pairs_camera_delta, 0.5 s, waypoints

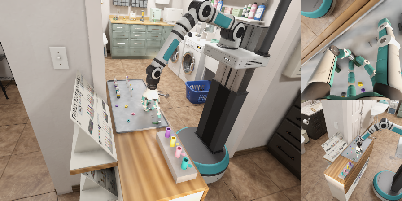R -6 50 1081, -9 84 53, -95 8 -29, 24, tips 0 -18 145, 95 -31 143, 13 16 145, -13 16 145, -94 -31 143. Base. Camera 632, 9 -84 -53

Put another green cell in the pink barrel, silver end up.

position x=+2 y=-14 z=-8 rotation rx=+0.1 ry=+0.1 rz=-0.1 grip=-15 thumb thumb_x=+0 thumb_y=+2 thumb_z=-1 index index_x=-2 index_y=+0 index_z=+1 middle middle_x=-6 middle_y=+0 middle_z=-2 ring ring_x=+6 ring_y=-1 ring_z=-1 little little_x=+4 little_y=+1 little_z=+2 | base forward=+0 left=+0 turn_left=+0.0
